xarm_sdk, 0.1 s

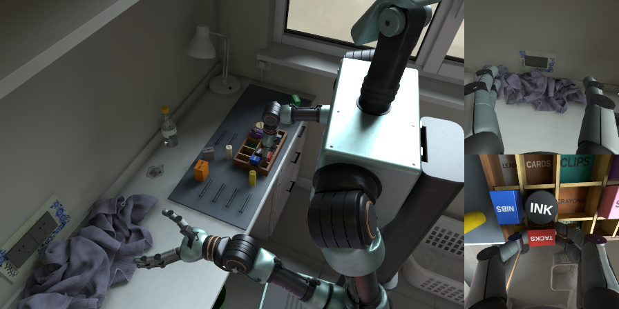R 328 -400 67, 1 -1 -100, -11 -99 1, 35, tips 0 -26 145, 12 26 147, -12 26 147. L 481 247 393, 98 0 -19, 0 -100 0, 126, tips 0 75 145, 12 -74 147, -12 -74 147. Base. Camera 143 615 1210, 22 -63 -74, -95 -31 -1
right.set_servo_cartesian([327.5, -400.5, 67.4, 179.6, -0.3, -6.5])
right.set_gripper_position(234)
right.move_thumb(0.0, -26.2, 145.3)
right.move_index(11.5, 25.6, 146.8)
right.move_middle(-11.5, 25.5, 146.7)
left.set_servo_cartesian([481.2, 246.8, 393.4, 179.4, -78.9, 0.4])
left.set_gripper_position(850)
left.move_thumb(0.0, 75.1, 145.4)
left.move_index(11.5, -74.1, 146.5)
left.move_middle(-11.5, -74.1, 146.5)
base.move(0.0, 0.0, 0.0)

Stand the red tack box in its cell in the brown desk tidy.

right.set_servo_cartesian([328.1, -400.8, 61.6, 179.5, -0.5, -6.5])
right.set_gripper_position(136)
right.move_thumb(0.0, -14.8, 142.4)
right.move_index(11.5, 17.1, 144.2)
right.move_middle(-11.5, 17.2, 144.2)
left.set_servo_cartesian([481.1, 247.1, 393.4, 179.1, -78.9, 0.7])
base.move(0.0, -0.1, 0.0)
